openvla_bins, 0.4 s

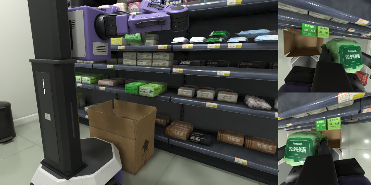R 33 -355 1116, -9 75 65, 87 38 -31, 0. L -78 -372 1181, 45 83 34, 75 -14 -64, 0. Camera 862, 1 -97 -23

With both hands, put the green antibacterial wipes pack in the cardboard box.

95 147 153 125 128 130 0 95 146 153 125 127 130 0
